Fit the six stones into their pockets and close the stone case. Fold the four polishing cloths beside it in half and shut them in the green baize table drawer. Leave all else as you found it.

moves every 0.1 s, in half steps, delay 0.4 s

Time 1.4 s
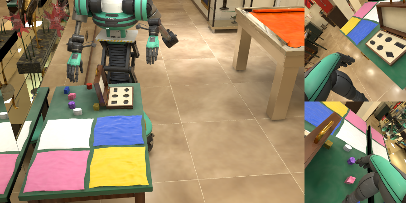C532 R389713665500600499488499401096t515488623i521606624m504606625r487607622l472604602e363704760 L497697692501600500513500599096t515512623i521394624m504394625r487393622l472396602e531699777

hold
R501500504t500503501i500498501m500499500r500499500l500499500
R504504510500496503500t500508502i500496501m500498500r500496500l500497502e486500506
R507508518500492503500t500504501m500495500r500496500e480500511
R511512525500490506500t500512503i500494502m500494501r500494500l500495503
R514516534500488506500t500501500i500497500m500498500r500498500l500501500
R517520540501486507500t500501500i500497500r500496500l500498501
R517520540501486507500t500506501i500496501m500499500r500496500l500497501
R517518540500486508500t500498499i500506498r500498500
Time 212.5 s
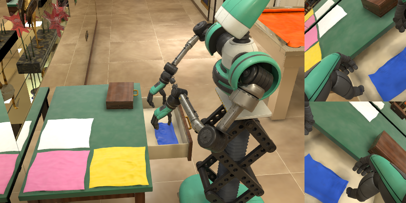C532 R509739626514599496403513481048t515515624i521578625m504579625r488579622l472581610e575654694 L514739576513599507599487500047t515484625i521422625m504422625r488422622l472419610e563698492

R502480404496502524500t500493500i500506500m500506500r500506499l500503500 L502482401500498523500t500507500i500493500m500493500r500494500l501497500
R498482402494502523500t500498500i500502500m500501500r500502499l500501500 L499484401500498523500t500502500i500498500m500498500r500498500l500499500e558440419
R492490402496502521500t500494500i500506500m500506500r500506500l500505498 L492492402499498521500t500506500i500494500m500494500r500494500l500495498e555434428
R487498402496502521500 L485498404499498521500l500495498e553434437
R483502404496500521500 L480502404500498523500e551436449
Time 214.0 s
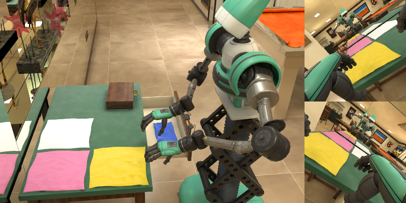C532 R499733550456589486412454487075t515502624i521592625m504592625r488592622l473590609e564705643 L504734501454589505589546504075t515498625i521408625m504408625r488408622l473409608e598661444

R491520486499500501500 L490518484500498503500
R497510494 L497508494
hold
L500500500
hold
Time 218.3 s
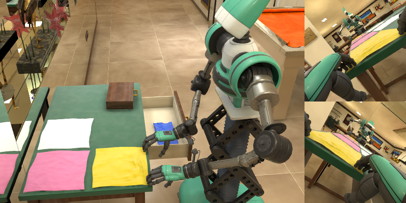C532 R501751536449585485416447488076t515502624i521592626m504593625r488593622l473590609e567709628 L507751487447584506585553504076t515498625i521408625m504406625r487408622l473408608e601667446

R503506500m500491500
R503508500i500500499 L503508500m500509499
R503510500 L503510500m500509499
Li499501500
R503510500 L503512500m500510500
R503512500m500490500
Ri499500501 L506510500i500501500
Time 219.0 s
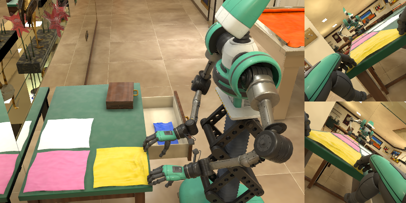C532 R502751536448584485416447488075t515502624i521591625m504593625r488593622l473590609e568709628 L507751487446584505584554504075t515498625i521409626m504407625r487408622l473408608e601666445

R504510499m499489500
R506510500 L506510500i500502499m500511499
Rm500488500 L507512501m500512499
R507512501m500487500 L508512500
Rm500486500 L508510500
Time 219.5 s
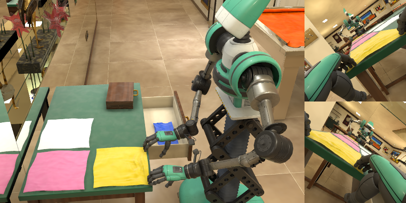C532 R502752536448584484417446488076t515502624i521592625m504594625r488593622l473590609e568709628 L507751487446584505584554504076t515498625i521408626m504406625r487408622l473408608e601667446

R510510501 L510510501m500514500
R510510501m500484500 L511510500i500502501
R510512501i501498500 L511512500m500515499
R510512501m500483499 L511512500i500503501m500516499
R510510501i501497500m500482499 Lm500517499
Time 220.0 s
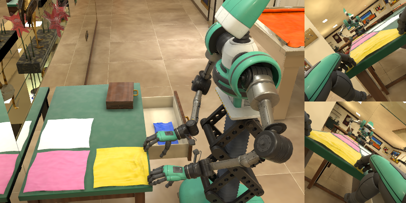C532 R502752536448584484417446488077t515502624i520593626m504595625r488593622l473590609e568709628 L508752487446584505584554504076t515498625i521408625m504406625r487407622l473408608e601667446

R510510501i500497500 L511510500
Rm500481498 L511512500m500518499
R510512501 L513512501i500504500m500519498
R510512501m501480498
L511512500m500520498
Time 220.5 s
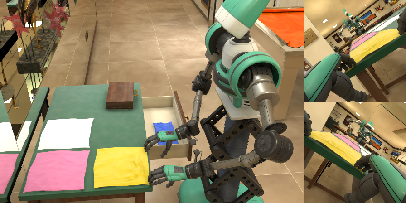C532 R503752536448584484417446488077t515502624i521592625m504595626r488593622l473590609e569709629 L508752487445584505584554504077t515498625i521407625m504405625r487407622l473408608e601667446

Rm500479497
Lm500521498
Rm500478497
R507510501 L510510499m500522497
R507506501 L508506497500498494500i500502501
R504500501503500494500m500479497 L506500497i500501501m500522497
R500492503 L500492494499498493500m500521497
R492492503503500494500i500501500m500483498 L491492494i499499500
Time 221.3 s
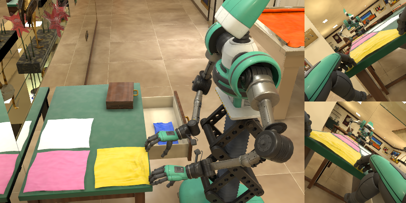C532 R504752536448584484417446488076t515502624i521592625m504594625r488593622l473591609e569709629 L509752487445584505584555504076t515498625i521409625m504405625r488407622l473408608e602666445

R480496500 L482498493500498494500i500498500m500513498
R472500500m500494500 L472498494i500498499m500502500
R469504500i500501500m500501501 L467500496m500495502
R469510500m500508503 L469504495m500488504
R475516500m499512504 L473512496m500482506
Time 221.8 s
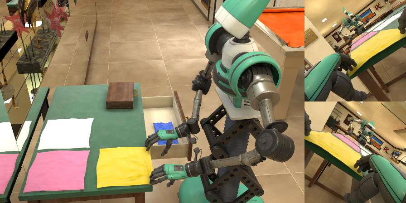C532 R503749536450585485416448487068t515502624i521590625m504579624r488593622l473591609e568709629 L508750486448585504585552504065t515498625i521410626m504425622r488408622l473408608e601665445

R482518502m499514503 L476516496m499476508
R486518500m499515503 L480518494m499470509
R486516500m499514502 L480518494m499460509
Rm499511501 L480518494m499459509
Rm499507501 Lm499454508
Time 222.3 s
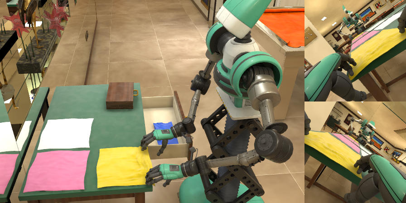C532 R498749536449585485416448487068t515502624i521592625m505578623r488593622l473591609e566708627 L504749486448585503585552505060t515498625i521408625m505438617r488408622l473408608e600667446

R492506500 Lm499448506
R493506499m500499500 Lm499445504
R493508499m500496499 Lm499442502
R493512499m500496499 L472512494m499442502
R493518499m501496499
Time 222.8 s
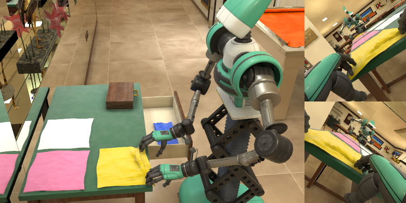C532 R497751536450585486416448487077t515502624i521592625m504596626r488593622l473591608e566708627 L505750486447585503585553505061t515498625i521408625m504436617r488408622l473408608e600667446

R493520499 L469508495
R493520499m501495500 L469508495
Rm501494500 Lm500445503
R493516499i499497501m501493501
R496516499m501492501 L479512496m500469498
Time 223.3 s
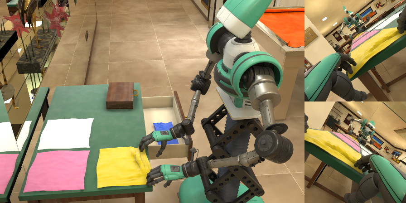C532 R497752536449585485416447487078t515502624i521593625m504596625r488593622l473591608e566708627 L506751486448585503585552505063t515498625i521408625m504431616r488408622l473408608e600667446

R500516503i499497501m501493501 L500504497m500514503
R504516504m501493501 L510506499m500523505
R506514503 L508506500m500523504
R507512501i499496500 L506506500i500503501m500515502
R508512503i499495500m501490500 L508508500i500504501m500512501
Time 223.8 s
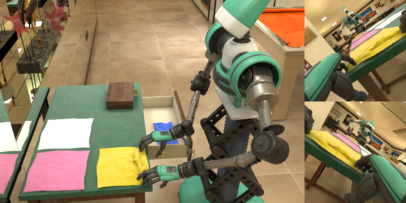C532 R497752536448584485417446488076t515502624i521592625m504593624r488593622l473592608e567709627 L501751486448585504585552505090t515498625i521408625m504378620r488408622l473408608e599668446

R511512503i499494500m501489500 L511510500i500504501m500513500
R513512501i500493501m500487500 L513510501i499505501m500514500
R514512500i500492501m500486500 L514510500i499506501m500515500
R514512500m500485500 L514510500i499507501m500516500
R516512501i500491501m500484500 L514510500i499508501m501517500
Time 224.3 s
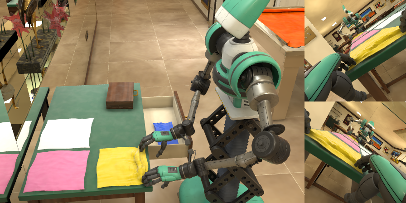C532 R498752536449584485416447487079t515502624i521595625m504596625r488593622l473592608e567709627 L503752485448585504585552505080t515498625i521406625m504400625r488408622l473408608e600668446

R516512501i500490501m500483500 L517510500m501517500
R516512501m500482499 L517512500i500508500m501518499
R514512503i500489501m500481499 L517512500i500508500m500519499
R514512503 L518512501i499508500
R516512501m499481498 L518512501m500519499
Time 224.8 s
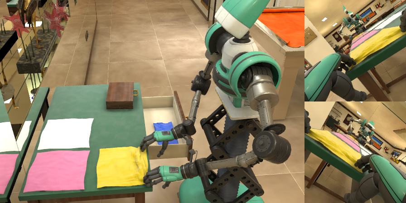C532 R499752536449585485416447487079t515502624i521595625m505597625r488593622l473592608e568709628 L504752485447585504585553504079t515498625i521406626m504403625r488408622l473408608e600668446

R516512501i499490500m499481498 L518512501i499507500m500520498
R516514501
Rm500482498 Lm501520498
R510514501m500482498 Li499506501m501520498
hold
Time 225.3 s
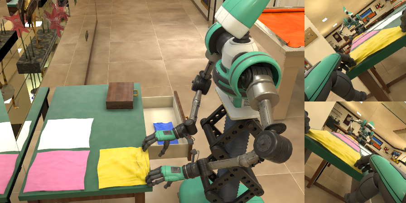C532 R501751537449584485416447487076t515502624i521592626m504594625r488593622l473592608e569709629 L506751485447585503585553504077t515498625i521408625m504405625r488408622l473408608e601667446

Rm500482498 L513514501m501520498
Rm500482498 Li499505501m501520498
R507512501 L511512500
R499502501499500496500i500493501m500481498 L504502496503502497500i499505500
R490490499497502500500t500503500i500496501m500492500r500497500l500499500 L497492492503502500500t500498500i500504500m501509500r500503500l500502501
R487484496496502510500t501506500i500497500m500498500r500492500l500495501 L491486489504500510500t500495500i500499500m500503500r500506500l500504501
R486482494494502520500t501514500i500495499m500501500r500491500l499494501 L487484487503496520500t501484500i500503500m500503500r500507500l500505501
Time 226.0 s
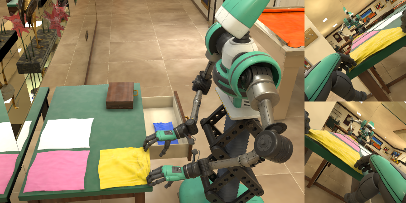C532 R502751537448584485416447487075t515502624i521591625m504592625r488593622l473592608e569709629 L507751485447584503584553504075t515498625i521409626m504408625r488408622l473408608e601667445

R486484494496502524500t500504500i500498499m500499500r500498500l499499500 L484484490500496525500t500497500i500502499m499499500r500503500
R483490497496502524500t500504500i500499500m500496500r500496500l499499499 L484488496499498524500t500497499i500505499m500499500r500505500l499505500
R486494497496502518500t500515499i500492500m500492500r500493500l499497498 L487494499500500520500t500499500i500504500r500505500
R489498500497500511500t500504500i500496500m500496500r500495500l499504498 L490500499500500511500t500493500i500503500m500503500r500505500l500504500
R494500500t500504500i500496500l499501498 L494502500500500506500t501481498i500509500m500507500r500504500l500503500
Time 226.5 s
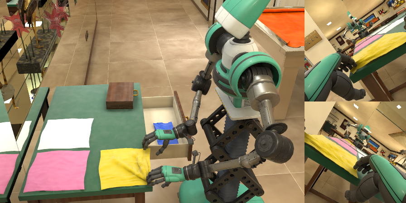C532 R498748536439578483423437490058t515512624i521583625m504586625r488585622l473583611e568709628 L504748483437578505578563506058t515488625i521416626m504414625r488414622l473413609e602667446

R496502501t500495500i500501500m500499500 L496500501t500499500i500502500m500505500r500502500l500501500
L497500500t500501500i500501500m500501500
Rt500497500 Lt499508501i500497500m500502500
hold
Lt500503500
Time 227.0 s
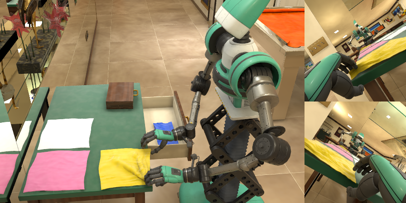C532 R495747535432571482429430491046t515518624i521578625m504580625r488580622l472583609e567709627 L501747483430571505571570505043t516478624i521423625m504418625r488420622l472419609e601671447

hold
hold
hold
R501502501
hold
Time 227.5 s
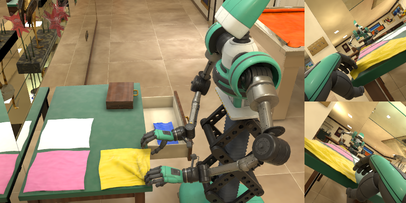C532 R495747536432571482429430491049t515515624i521579625m504579625r488580622l472582609e567709627 L501747483430571504571570505050t515486624i521421625m504420625r488420622l472418609e601671447

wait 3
R497500500
R496500499 L497500500
R496498499 L494500500
R496498499
L497500500
R497500500 L497500500
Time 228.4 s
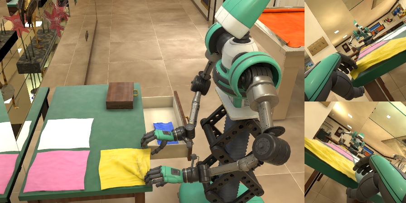C532 R495747536432571482429430491049t515515624i521579625m504579625r488580622l472582609e567709627 L501747483430571504571570505050t515486624i521421625m504420625r488420622l472418609e601671448

L497498500
hold
hold
L500500500t500499500i500501500
L503500500500498500500m500501500
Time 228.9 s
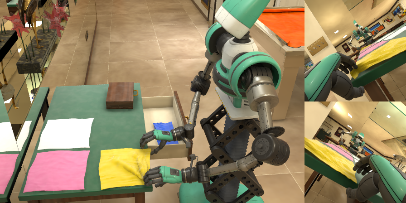C532 R494747536432571482429430491049t515515624i521579625m504579625r488580622l472582609e567709626 L500747483430571504571570505050t515486624i521421625m504420625r488420622l472418609e601672448

R500498500 L507500501500498503500
R497498500 L511498503t500498500i500501500r500503500l500503500
R497498500 L513500504500500503500t500494500i500503500m500501500r500506500l500506500
L514500503499500504500t500499500i500501500m499500500r500503500l500503500
R500496500 L511504503500500506500t500495500i500503500m500502500r500504500l500504500
R500494500 L510506501501500507500t500499500m500502500r500501500l501500500
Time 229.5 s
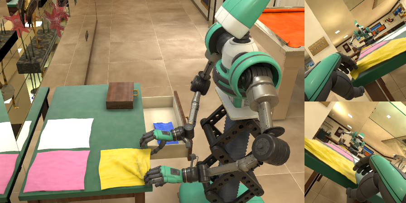C532 R494747535432571482429430491049t515515624i521579625m504579625r488580622l472582609e567709626 L501747483429570504570571506049t515485624i521422625m504421625r488421622l472419609e601672448

R497496500 L506508500500498508500t500497500m500501500r500503500l500503500
L503510500500498508500t500490498i500506499m500503499r500503500l500503500
R497500500 L497510500499500510500t500499500i500502500m500505500r500501500l500501500
R497500500 L494508500500500508500t500494499i500504500m500502500r500503500l500503500
R494498500 L496504499500500506500t500504501i500499501r500499500l500499500
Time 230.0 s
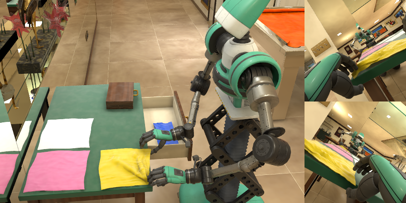C532 R493746535432571482429430491049t515515624i521579625m504579625r488580622l472582609e567709626 L503748483425566504566575506041t515480625i521425625m504423625r488426622l473424609e602673449

R494498500 L499502501i500499500m500501500
R496500499
R496500499
R496498499 Lm500502500
R494498500
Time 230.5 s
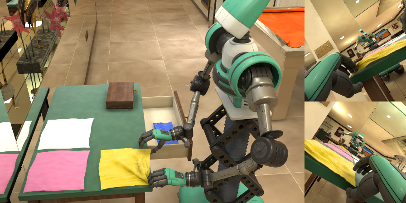C532 R492746535432571482429430491049t515515624i521579625m504579625r488580622l472582609e566709626 L503749483421562503562578506035t515477624i521428626m504426625r488428622l472426609e601677451

hold
hold
hold
R500494500
R501490501t500502500
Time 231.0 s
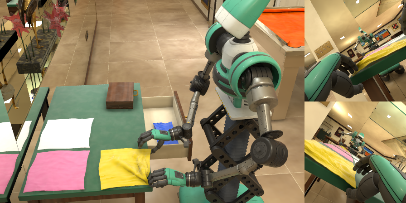C532 R491746535432571482429430491051t515513624i521579625m504579625r488580622l472582609e566708626 L503749483421562503562578506036t515479625i521428625m504427625r488427622l472425609e601677451

R501486501
R500486500t500503500
R500486500
R500488500
R499490501
R497490500
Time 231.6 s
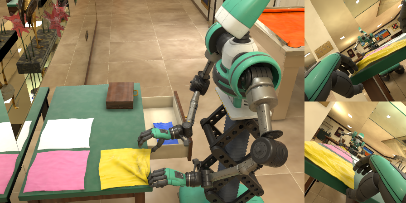C532 R492744535432571482429430491051t515513624i521579625m504579625r488580622l472582609e566708626 L503749483421562503562578506036t515479625i521428625m504428625r488427622l472425609e601677451

R497490500
R494490500t499503500
R492494500
R492494500
R489494500t500504499 Lm501501500
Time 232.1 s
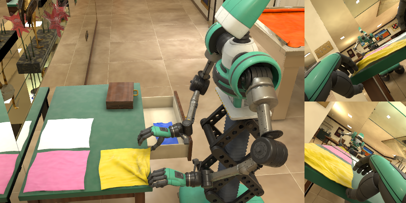C532 R491741535432571482429430491051t515513625i521579625m504579625r488580622l472582609e566708627 L503749483421562503562578506036t515479625i521428625m504428625r488427622l472425609e601677451

R484496499
R484496499t500507499
R486498500500502503500t501505500i500497500m500498500r500497500l500498500
R490502501t501508500i500498500m500499500r500494500l500494500
R494506503t501513500i500497500m500499500 Lm499501500
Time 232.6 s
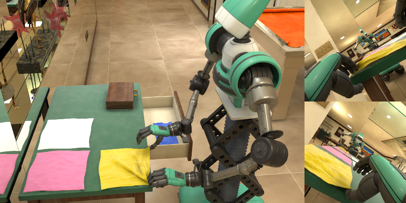C532 R490739535433572482429431491054t515509624i521579625m504579625r488580622l472582609e565708627 L503749483421562503562578506036t515479625i521428625m504428625r488427622l472425609e601677451

R499510501t501513500
R500512503i500498500
R500512503t501511500i500498500m500499500r500498500l500498500
R500512503t501510500i500498500m500498500
R501512501t501510500i500498500m500497500r500497500l500497500
